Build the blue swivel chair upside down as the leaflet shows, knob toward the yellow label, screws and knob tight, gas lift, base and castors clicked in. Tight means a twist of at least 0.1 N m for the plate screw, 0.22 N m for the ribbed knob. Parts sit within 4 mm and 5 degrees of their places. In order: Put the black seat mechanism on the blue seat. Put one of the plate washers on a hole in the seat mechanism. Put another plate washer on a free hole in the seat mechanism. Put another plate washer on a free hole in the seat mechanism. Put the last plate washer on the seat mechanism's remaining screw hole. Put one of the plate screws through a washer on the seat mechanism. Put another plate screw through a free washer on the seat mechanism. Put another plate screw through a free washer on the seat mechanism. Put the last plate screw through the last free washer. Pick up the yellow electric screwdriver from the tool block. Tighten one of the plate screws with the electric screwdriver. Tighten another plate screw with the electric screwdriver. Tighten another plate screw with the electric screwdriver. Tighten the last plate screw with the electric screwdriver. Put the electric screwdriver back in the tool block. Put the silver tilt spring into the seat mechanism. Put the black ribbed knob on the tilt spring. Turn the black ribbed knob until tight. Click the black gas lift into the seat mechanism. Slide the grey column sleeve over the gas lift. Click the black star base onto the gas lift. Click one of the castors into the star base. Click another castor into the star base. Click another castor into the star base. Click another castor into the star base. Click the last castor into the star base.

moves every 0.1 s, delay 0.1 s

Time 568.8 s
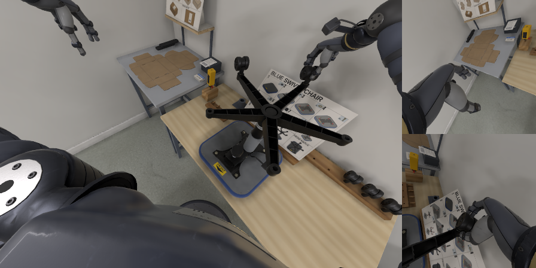C557 R607575371501600502512498599046t514515624i523576625m506576625r490542556l478542551e616554272 L411549365501600500508500400077t515500624i524407626m506407625r490460566l479461559e375547287 E521557

R500494500
hold
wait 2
R500497499t502526495i499487498m500487497
R500499499t500501500i500500501m500499500
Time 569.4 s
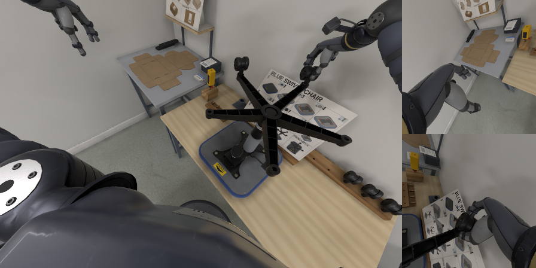C557 R607576371501600501511499599046t515515625i523576625m506576626r490542556l478542551e616553271 L411550365500600500508500400077t515500624i524407626m506407625r490460566l479461559e374547287 E521557

Rt500499500i500501500m500502500
Rt500498500i500502500m500503500
Rt500497499i500503499m500504499
Rt500493499i500508499m500507499r500499502l500499501
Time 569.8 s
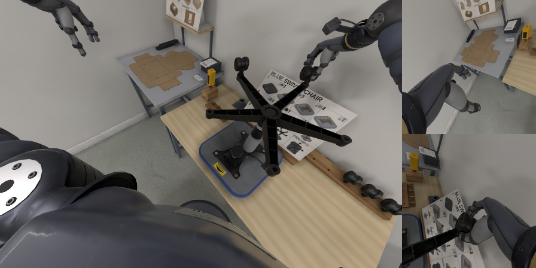C557 R607575371501600502511498599051t515512625i523578626m506578626r490542556l478542551e617554271 L411550365501600500508500400077t515500624i524407626m506407625r490460566l479461559e375547287 E521557

Rt500491500i500511500m500509500r500498506l501497503
Rt500495500i500506500m500506500r500499505l500499504
R500501500t500499500l501499503
Rt500502500r500500502l501500505
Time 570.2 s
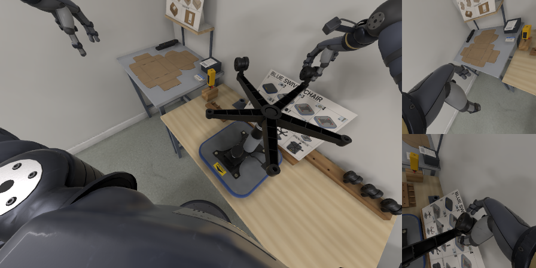C557 R607575371501600501511499599069t515504624i523588625m506587626r490540560l478539554e617554271 L411550365501600500508500400077t515500624i524407626m506407625r490460566l479461559e375547287 E521557

Rr500500502
Rr500500502l500500504
Rt500501500r500500502l500500502
R500496500r500500502
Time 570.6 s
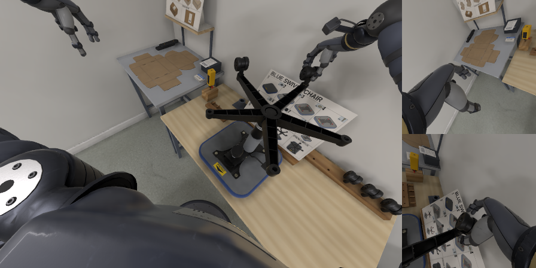C557 R607575371501600501511499599067t515506624i523587625m506587625r490541563l479539558e617554271 L411550365501600500508500400077t515500624i524407626m506407625r490460566l479461559e375547287 E521557

R500491500r500500502
R500484500
R500478499
R504475496500501500500
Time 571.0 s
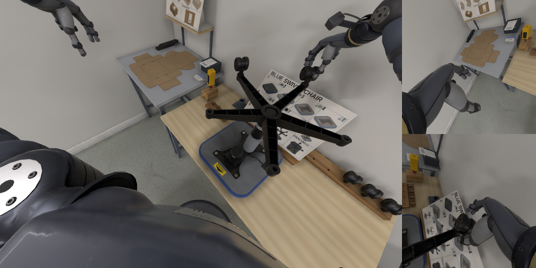C557 R607572371501600501512499599066t515506624i523587625m506587625r490541565l478539560e616552272 L411550365501600500508500400077t515500624i524407626m506407625r490460566l479461559e374547287 E521557

R510474492500503500500
R518479486500504500500
R526484480500505500500
R533494473500507500500
